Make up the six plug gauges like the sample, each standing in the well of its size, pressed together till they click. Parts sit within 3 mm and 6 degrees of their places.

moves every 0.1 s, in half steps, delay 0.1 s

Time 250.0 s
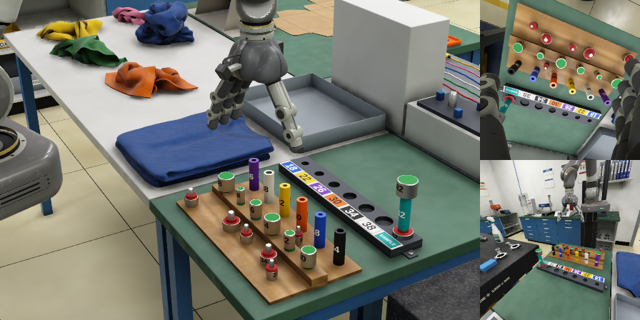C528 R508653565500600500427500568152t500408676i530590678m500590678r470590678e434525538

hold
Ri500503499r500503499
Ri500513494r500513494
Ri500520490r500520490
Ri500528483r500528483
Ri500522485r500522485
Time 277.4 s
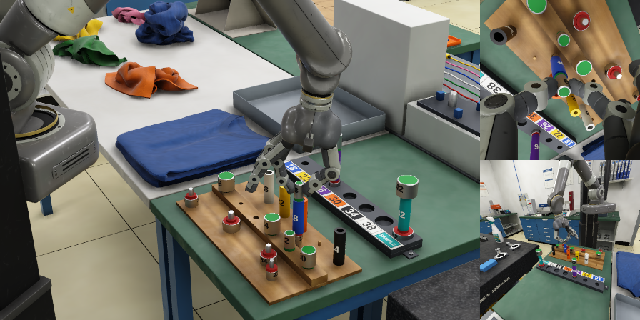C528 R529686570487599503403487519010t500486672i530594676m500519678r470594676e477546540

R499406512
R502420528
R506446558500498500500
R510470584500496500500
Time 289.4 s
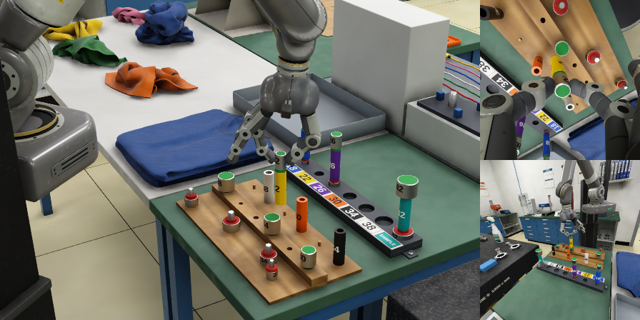C528 R520674575490599502402490517014t500483673i530594677m500520676r470594676e467535539

R486506401499508502500
R487508402500508500500
R487510406500508500500
R487510423499506502500
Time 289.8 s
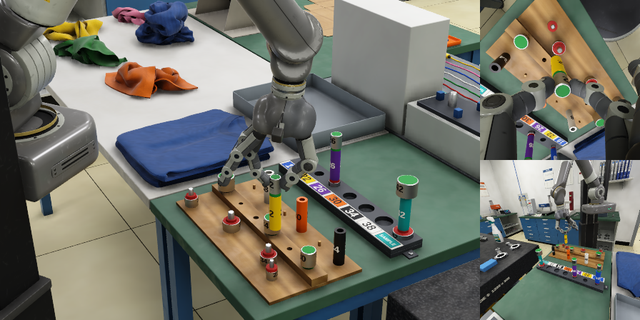C528 R517676553490599503403490524014t500483673i530594677m500520676r470594676e462533529

R492506448499504502500
R495504475
R498500492
hold
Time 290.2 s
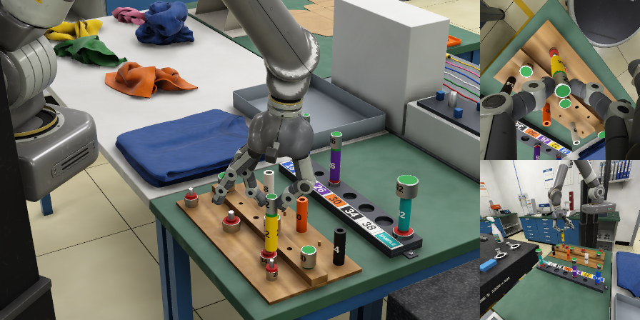C528 R515677541490599503404489527014t500483673i530594677m500520676r470594676e461532524

hold
hold
R500516500498500499500
R501534498
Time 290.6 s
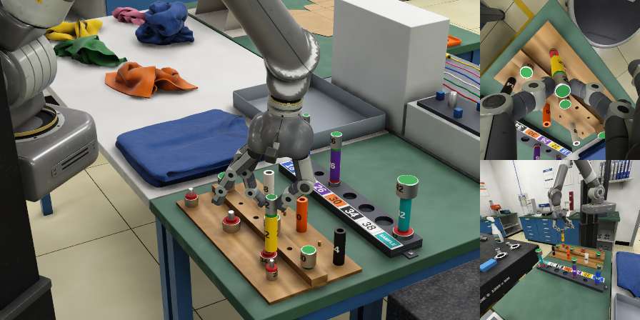C528 R515677541489599503404489527014t500483673i530594677m500520676r470594676e461532524

R503534499
R502526501
R497524501
R498530499
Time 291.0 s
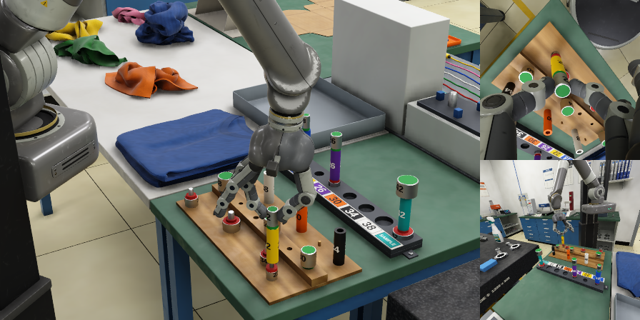C528 R515684541490599502404489527014t500483673i530594677m500520676r470594676e466536524

R500534500
R500532500
R497534501
hold
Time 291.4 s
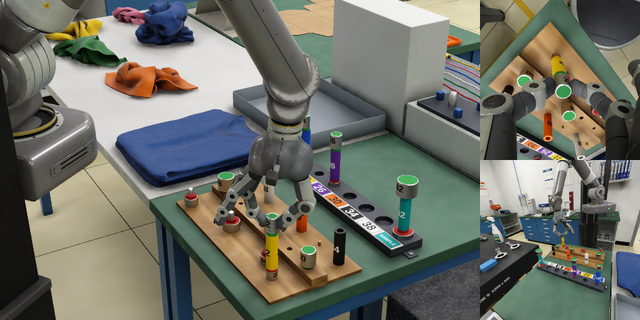C528 R515688541490600502404490527014t500484673i530594677m500521676r470594676e469538524

Rt500533481
hold
R496526499
R497504501
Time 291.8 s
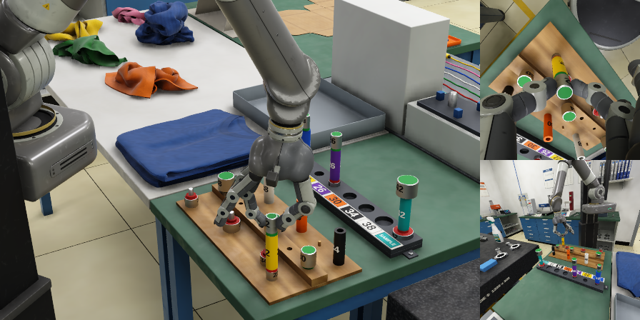C528 R515688541490599503404490527014t500485672i530594677m500522676r470594676e469539524

R497476501
R499438502
R500406507
R507406529501498498500
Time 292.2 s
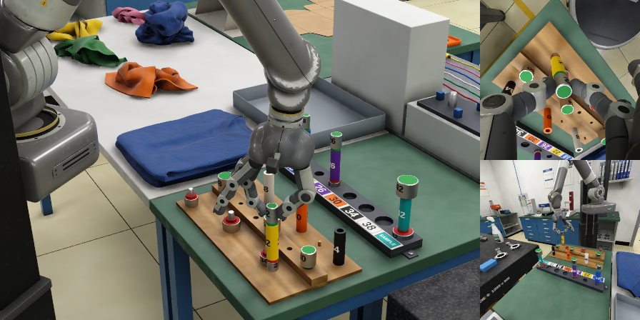C528 R515679541490599502404490527014t500484673i530594677m500521677r470594676e464535524

R519424554500496500500
R526450579499496502500
R529472592500496500500
R529488600502494501500
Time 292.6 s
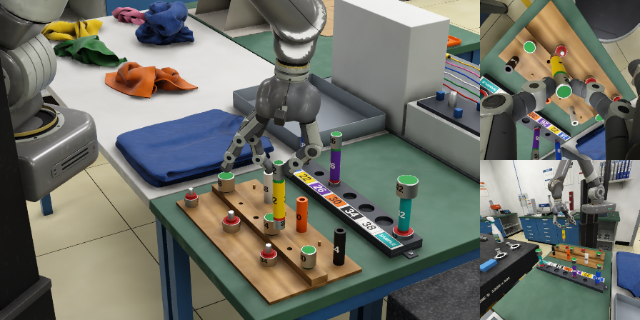C528 R519665554490600502404490525014t500484673i530594677m500521677r470594676e456529530

R531496599500494500500
R531504599500496500500
R530508598500496500500
R530510598501494498500
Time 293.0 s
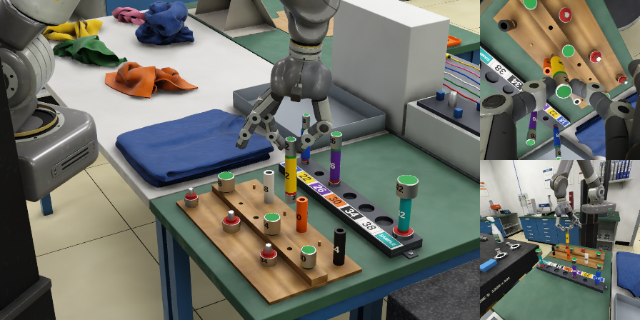C528 R526665576490599501403489521014t500484673i530594677m500521677r470594676e464533538

R530512598501494498500
R528516597501496498500
R531518596501496498500
R531520596501496498500
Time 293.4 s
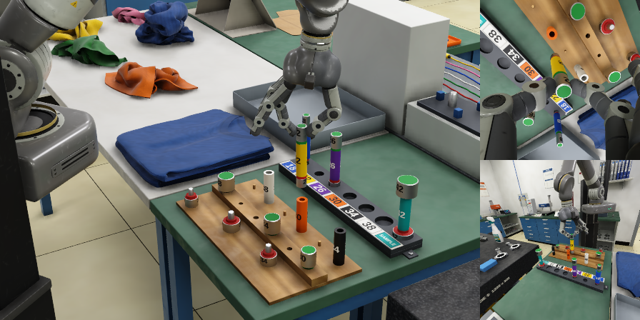C528 R533668598490599501402490517014t500484673i530594677m500521677r470594676e473542548

R529520595501496498500
R528522597501494498500
R528522597503494499500
R528524594501496498500
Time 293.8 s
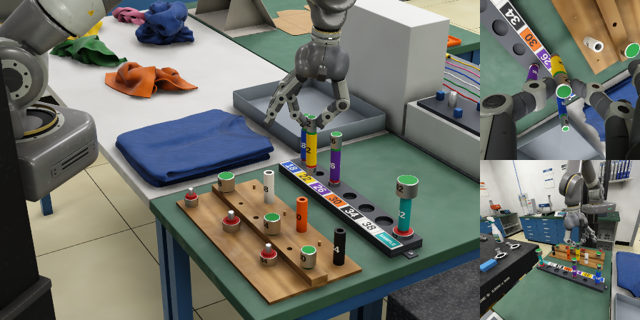C528 R539673620490599501401490513014t500484673i530594677m500521677r470594676e481554561

R527524589501496498500
R522520571501496498500
R517514550
R509504523501498498500
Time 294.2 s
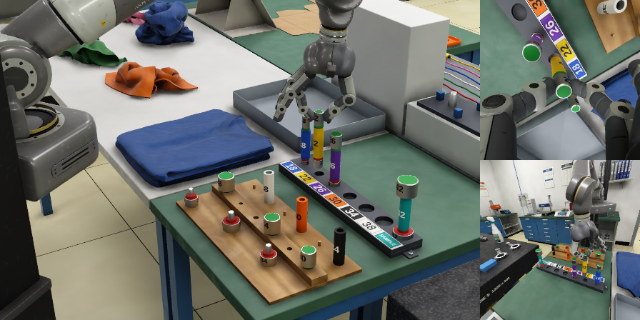C528 R545678637489599500401489511014t500484673i530594677m500521677r470594676e486568574

R501498506
hold
R500498500
hold
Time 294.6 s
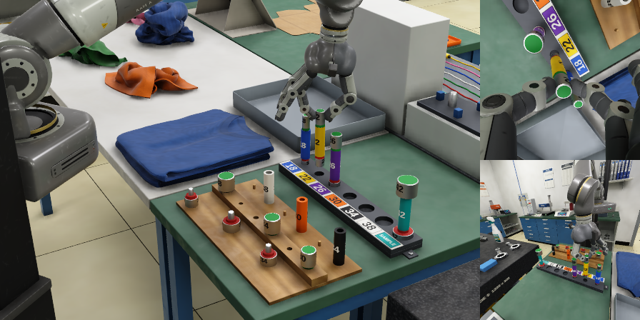C528 R545679639490599501401490510014t500484673i530594677m500521677r470594676e486571576

hold
hold
R501512498501500503500
R503528499
R503530499
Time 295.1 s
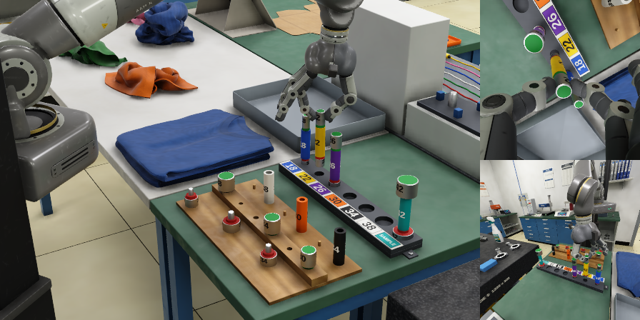C528 R545680639489599501401489510014t500484673i530594677m500521677r470594676e487572577

R500522500
R498520499
R498520499
R500512500
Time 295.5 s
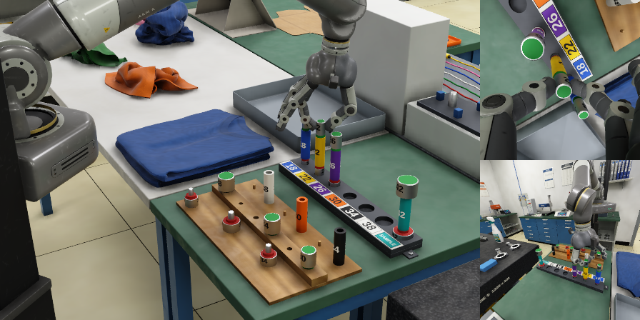C528 R546686639489599501401489510014t500484673i530594677m500521677r470594676e488576577

hold
hold
hold
Rt500518492m500468486
R500498500t500499500m500499500
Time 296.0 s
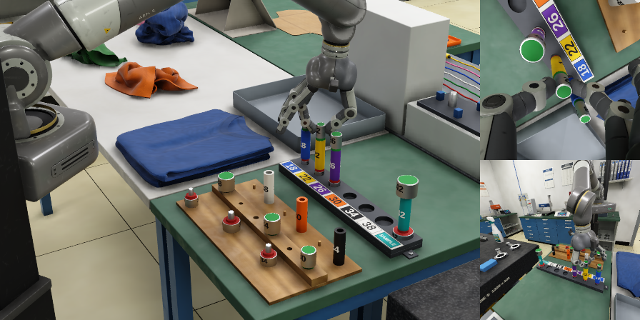C528 R546687639489599501401489510014t500484673i530594677m500521677r470594676e488576577

Rt500498500m500501500
Rt500498500m500502500
Rt500497500m500502500
Rt500494501i500509496m500504500r500509496
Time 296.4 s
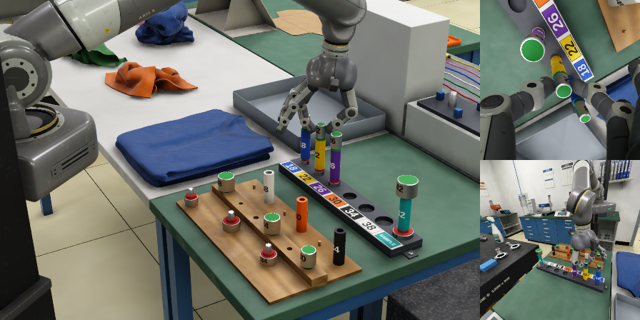C528 R546687639489599501401489510020t500481673i530594677m500524678r470594676e488576577

Rt500490502i500517491m500505500r500519490
Ri500523486m500503500r500518490
R498496499t500492502i500520486m500503501r500516489
R498476499t500493501m500504500r500513490
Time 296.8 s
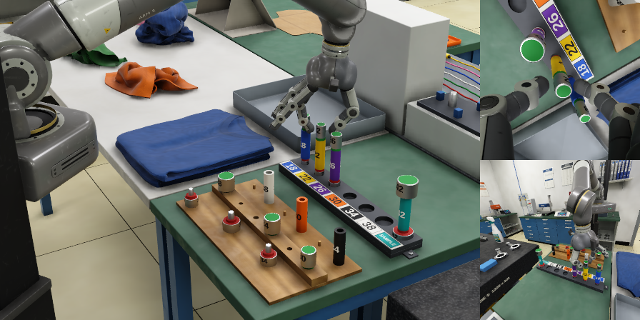C528 R546687639489599501401489510032t500473675i530613667m500528678r470611667e488576577

R500452500t500494501i500508493r500510492
R500432500
R499428494i500503497m500501500r500504497
R496446471
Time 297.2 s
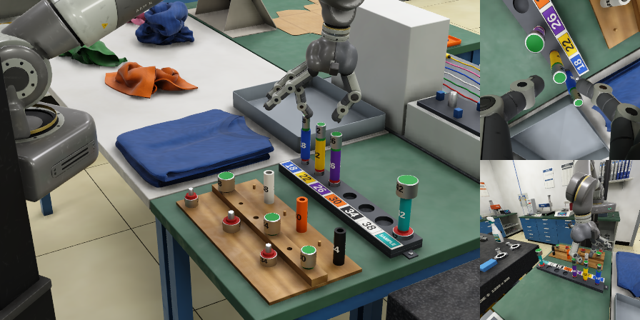C528 R546676639489599501401489510042t500467676i530623658m500532678r470622658e486571576

R492470444
R491492418
R487506406501500503500
R485518402
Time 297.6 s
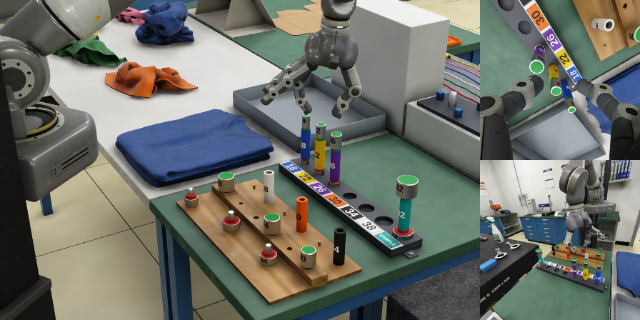C528 R544670625489599501401489510042t500466676i530624657m500532678r470625657e484561568

R486524403
R486526403
R486528403
R487530406
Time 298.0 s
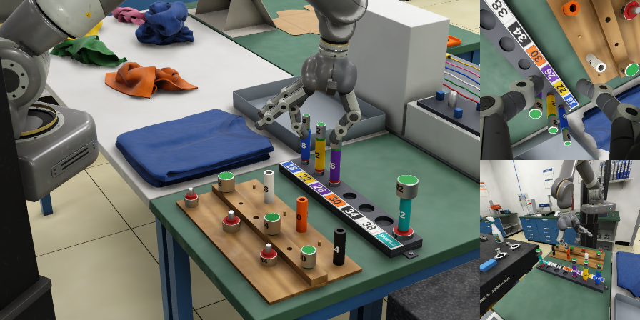C528 R541676604488599502401488509042t500466676i530624657m500532678r470625657e482553555

R487532406
R487532406
R487534406
R486536408
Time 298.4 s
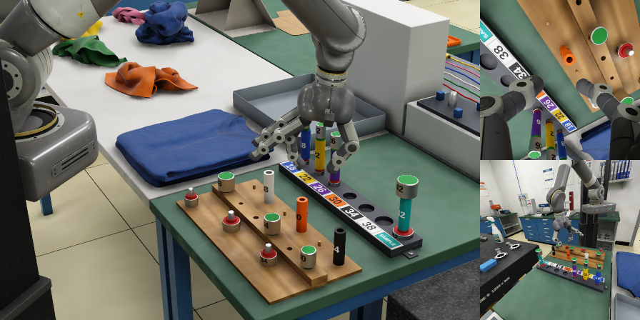C528 R537683583488599502401488509042t500466676i530624657m500532678r470625657e482550544

R486536408
R486538408
R486540411
R488542412e507518437
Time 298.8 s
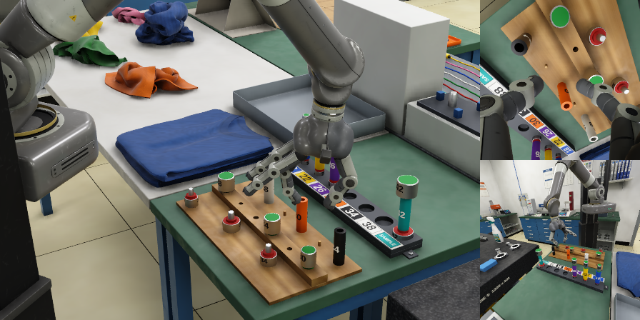C528 R535692562488599501401488510042t500466676i530624657m500532678r470625657e482550534

R489540417e507520437
R491536436e507518458
R492528458e506514477
R495516482
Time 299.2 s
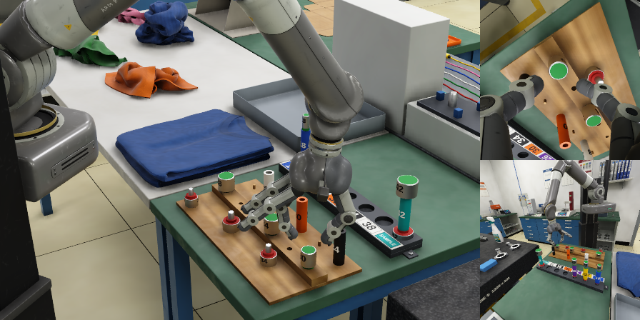C528 R532700546488599502401488509042t500466676i530624657m500532678r470625657e483554522

R499504494
hold
hold
R500516500t500504500m500496500
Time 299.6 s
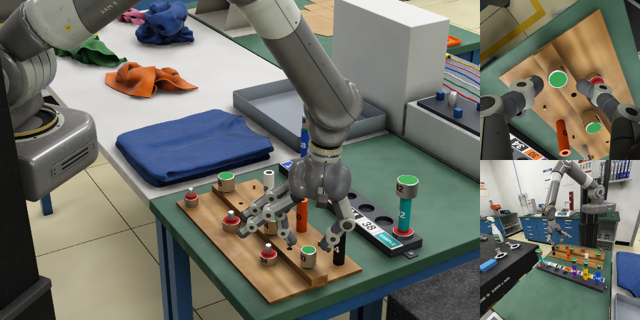C528 R532701545488599501401488510042t500466676i530624657m500532678r470625657e483555521

R500530500500502500500t500505500
R500532500t500505500m500496500
R500524500t500505500m500496500
R500514500t500505500m500496500
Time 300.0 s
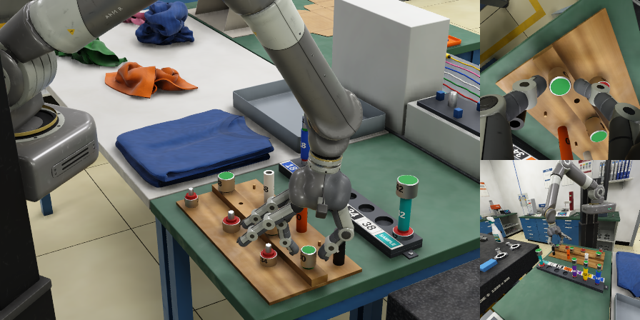C528 R532707545488599501401488510034t500471676i530624657m500528678r470625657e486558521

R500504500t500505500m500496500
Rt500505500m500496500
Rt500501500m500499500
Rt500515494i500497503m500477491r500497503
Rt500529486i500495505m500457477r500493506
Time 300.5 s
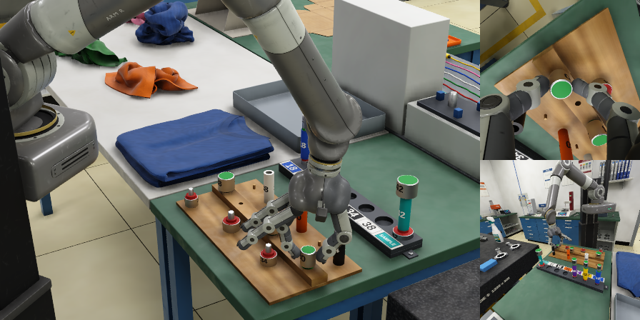C528 R532708545488599501401488510027t500474676i530624657m500525678r470625657e487560521

R500496500t500539478i500493506m500444463r500493506
R500474500i500492506m500446465r500492506
R499448502t500538479i500492506m500445464r500492506
R500426507i500492506r500492506
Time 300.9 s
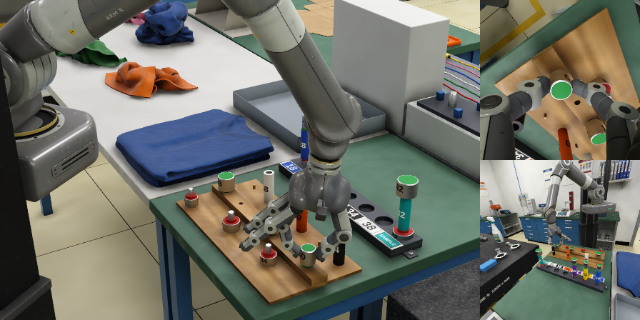C528 R532706545488599501401488510022t500477675i530617663m500523677r470618663e486558521

R500414517i500492505r500492505
R498424545498500499500i500492505r500492505
R498444574i500492505r500492505
R497466593i500492505r500492505
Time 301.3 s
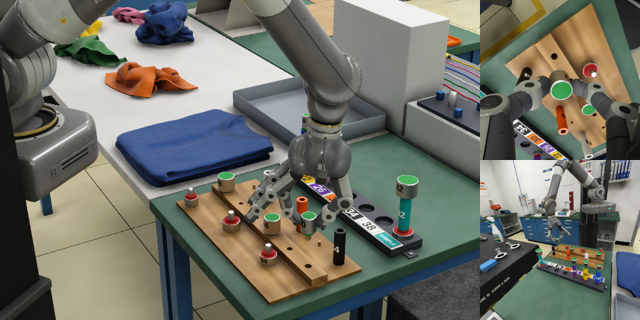C528 R532689549489599501401489510022t500477675i530608670m500523677r470607670e478548523

R500478599500500500500i500492505r500493504
R497488600
R495494596501500498500
R498498577
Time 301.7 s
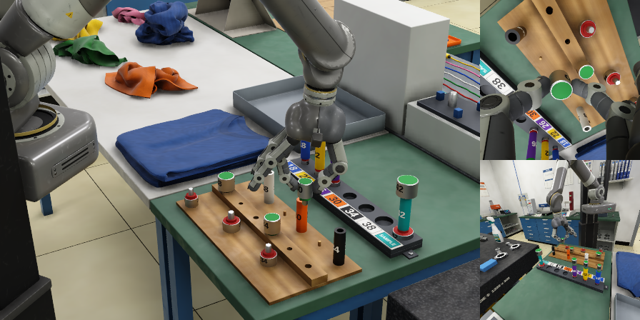C528 R531684571489599501401489511022t500477675i530599675m500523677r470599675e478546534

R500500553i500500499r500498501
R499500526
hold
Ri500497501
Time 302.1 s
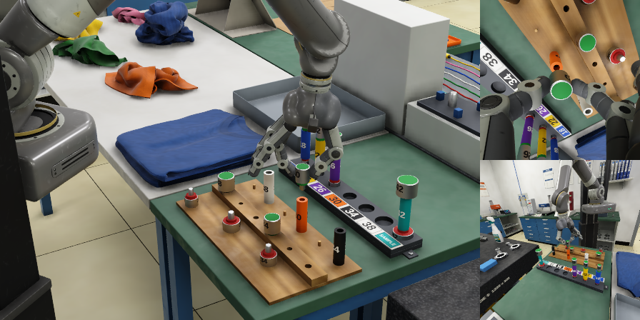C528 R531684583490599501401490511022t500477675i530597675m500523677r470598675e480548541

hold
R500502500
R500516500
R503530499
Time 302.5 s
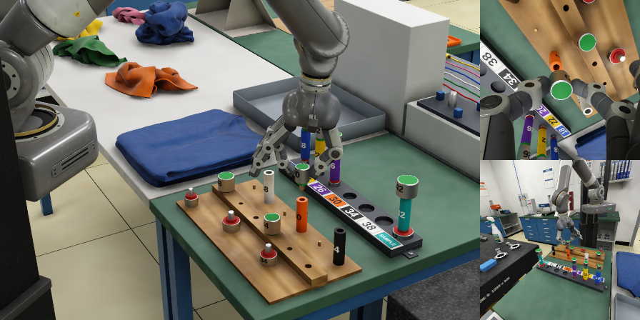C528 R531684583490599501401490511022t500477675i530595676m500523677r470597676e480548541

R503530499
R500524500
R498526499
R500532500500500500500
